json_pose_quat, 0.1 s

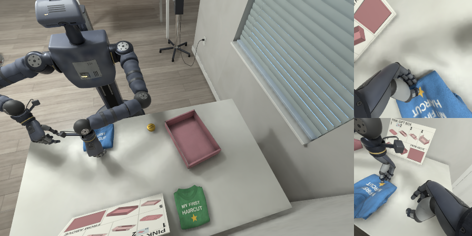R 445 -204 869, -1 42 -91, 100 8 3, 15, tips 14 26 124, 15 68 125, 7 44 74, -10 40 66, -21 39 59. L 525 -29 801, -42 4 -91, -90 8 42, 12, tips 15 -32 124, 21 -58 126, 4 -60 125, -12 -61 121, -27 -63 109. Base. Camera 955 269 1677, -50 18 -85, 27 96 5
{"right": {"position": [0.445, -0.204, 0.869], "rotation": [0.148, -0.658, -0.721, -0.158], "gripper": 0.015, "thumb": [0.014, 0.026, 0.124], "index": [0.015, 0.068, 0.125], "middle": [0.007, 0.044, 0.074], "ring": [-0.010, 0.040, 0.066], "little": [-0.021, 0.039, 0.059]}, "left": {"position": [0.525, -0.029, 0.801], "rotation": [0.145, 0.659, -0.721, -0.160], "gripper": 0.012, "thumb": [0.015, -0.032, 0.124], "index": [0.021, -0.058, 0.126], "middle": [0.004, -0.060, 0.125], "ring": [-0.012, -0.061, 0.121], "little": [-0.027, -0.063, 0.109]}, "base": [0.000, 0.000, 0.000]}

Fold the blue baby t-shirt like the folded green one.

{"right": {"thumb": [0.015, 0.025, 0.125], "index": [0.015, 0.067, 0.125], "middle": [0.007, 0.044, 0.075], "little": [-0.021, 0.039, 0.060]}, "left": {"position": [0.524, -0.029, 0.799], "gripper": 0.004, "thumb": [0.015, -0.036, 0.124], "index": [0.021, -0.052, 0.126], "middle": [0.004, -0.055, 0.125], "ring": [-0.012, -0.056, 0.121], "little": [-0.027, -0.058, 0.109]}}
